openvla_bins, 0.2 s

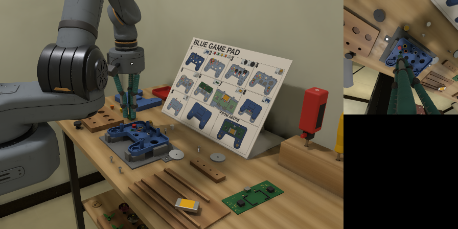R -129 -5 991, 0 91 41, 93 -15 33, 13. Base. Camera 486, 0 -91 -41

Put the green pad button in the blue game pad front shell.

130 135 133 126 107 120 18 128 128 128
